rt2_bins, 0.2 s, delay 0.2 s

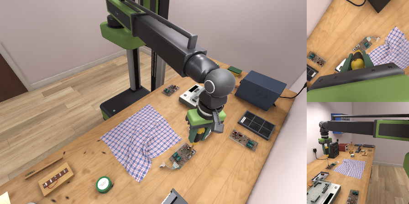R 316 840 163, 0 0 -100, 84 -54 -1, 33. Camera 654 931 646, -51 -49 -70, -71 70 3

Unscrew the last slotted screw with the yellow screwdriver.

0 128 129 135 128 128 128 201
